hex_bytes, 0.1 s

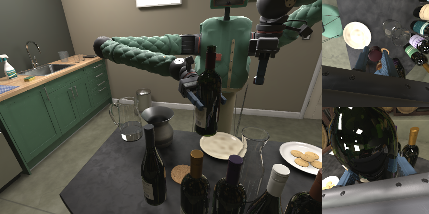R 145 256 513, 38 30 -88, -92 1 -39, 75. L 293 191 536, -1 100 -1, -47 -1 -89, 29. Camera 577, -2 45 89, 100 5 0

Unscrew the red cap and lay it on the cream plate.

8008008008008008006888767828F08027FF8AAD32
